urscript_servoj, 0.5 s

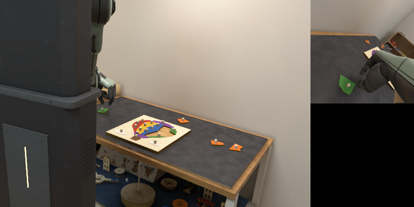R joints -36 39 63 -37 -114 103, 628 252 76, 1 0 -100, 19 -98 1, 8, tips 19 37 148, 21 76 150, 8 52 90, -13 48 80. Torso joints 613. Base. Camera -655 -477 579, 89 32 -32, 36 -93 8
servoj([-0.6334, 0.6734, 1.0984, -0.6473, -1.9906, 1.8050])
rq_move(238)
set_thumb([0.019, 0.037, 0.148])
set_index([0.021, 0.076, 0.150])
set_middle([0.008, 0.052, 0.090])
set_ring([-0.013, 0.048, 0.080])
set_torso([0.613])
set_base([0.000, 0.000, 0.0000])

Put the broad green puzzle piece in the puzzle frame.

servoj([-0.6497, 0.8159, 0.8016, -0.5775, -1.9355, 2.0096])
rq_move(237)
set_thumb([0.020, 0.038, 0.148])
set_index([0.021, 0.075, 0.150])
set_middle([0.008, 0.052, 0.089])
set_ring([-0.013, 0.048, 0.079])
